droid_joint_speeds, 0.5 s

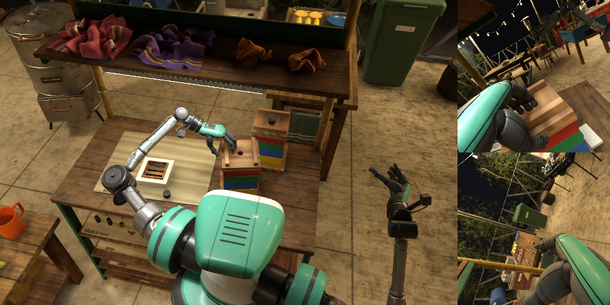R joints 28 50 20 127 -119 64 -61, 524 -293 397, 63 77 10, 75 -56 -36, 96, tips 15 -12 123, 21 106 124, 4 106 125, -13 107 122, -28 104 102. L joints 91 76 -67 93 142 -74 -48, 472 260 253, -4 -43 -90, -37 84 -39, 49, tips 15 -15 124, 21 -79 125, 4 -79 125, -13 -79 121, -27 -82 109. Torso joints 237. Base. Camera -356 -197 1264, 60 32 -73, 47 -89 0

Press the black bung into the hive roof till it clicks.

[0.00, 0.00, 0.00, 0.00, 0.00, 0.00, 0.00, 0.00, 0.000, 0.000, 0.000, 0.000, 0.000, 0.000, 0.000, 0.000, 0.000, 0.000, 0.000, 0.000, 0.000, 0.000, 0.000, 0.06, -0.09, 0.11, -0.49, 0.06, -0.51, -0.03, 0.45, 0.000, 0.004, 0.000, 0.000, -0.004, 0.000, 0.000, -0.004, 0.000, 0.000, -0.003, 0.000, 0.000, -0.004, 0.000, 0.000, 0.000, 0.000, 0.000]
